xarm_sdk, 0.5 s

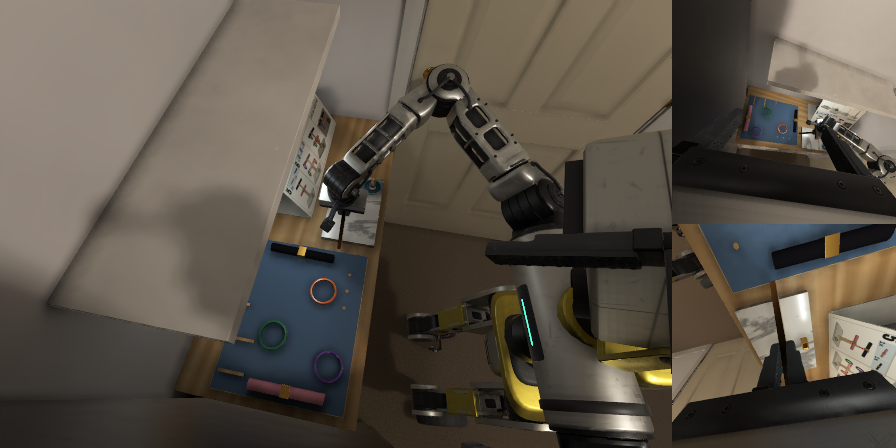R 422 -316 151, -2 -22 -97, 99 -16 1, 9. L 317 91 680, 69 -27 -67, -21 -96 16, 110. Base. Camera 413 122 887, 3 -47 -88, -100 -5 -1
right.set_servo_cartesian([422.1, -316.1, 151.3, 179.2, 13.0, 80.6])
right.set_gripper_position(68)
left.set_servo_cartesian([317.3, 90.9, 680.0, 166.4, -46.3, -2.5])
left.set_gripper_position(850)
base.move(0.0, 0.0, 0.0)

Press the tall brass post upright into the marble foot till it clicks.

right.set_servo_cartesian([441.2, -384.3, 181.4, 179.4, 35.2, 81.2])
right.set_gripper_position(0)
left.set_servo_cartesian([317.0, 91.0, 680.4, 166.4, -46.4, -2.6])
